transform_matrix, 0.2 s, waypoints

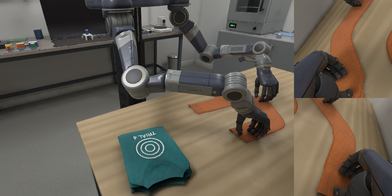R 619 -84 815, 0 1 -100, 51 86 1, 30, tips 15 24 124, 21 69 125, 4 69 125, -12 70 122, -28 72 109. L 580 224 816, 1 -1 -100, -69 72 -1, 30, tips 15 -25 124, 21 -69 125, 4 -69 125, -12 -70 122, -28 -72 109. Base. Camera 719 -700 1255, -61 62 -49, 72 70 -2
right matrix: -0.858 0.513 -0.001 0.619 0.513 0.858 0.007 -0.084 0.004 0.006 -1.000 0.815; gripper: 0.030; thumb: 0.015 0.024 0.124; index: 0.021 0.069 0.125; middle: 0.004 0.069 0.125; ring: -0.012 0.070 0.122; little: -0.028 0.072 0.109
left matrix: -0.720 -0.694 0.009 0.580 -0.694 0.719 -0.012 0.224 0.002 -0.015 -1.000 0.816; gripper: 0.030; thumb: 0.015 -0.025 0.124; index: 0.021 -0.069 0.125; middle: 0.004 -0.069 0.125; ring: -0.012 -0.070 0.122; little: -0.028 -0.072 0.109
base: 0.000 0.000 0.000

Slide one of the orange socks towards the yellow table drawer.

right matrix: -0.857 0.515 -0.001 0.619 0.515 0.857 0.008 -0.084 0.005 0.006 -1.000 0.810; gripper: 0.029; thumb: 0.015 0.027 0.124; index: 0.021 0.068 0.125; ring: -0.012 0.066 0.122; little: -0.028 0.068 0.109
left matrix: -0.720 -0.694 -0.004 0.580 -0.694 0.720 -0.002 0.224 0.004 0.001 -1.000 0.813; gripper: 0.029; thumb: 0.015 -0.024 0.124; index: 0.021 -0.069 0.126; little: -0.027 -0.072 0.109
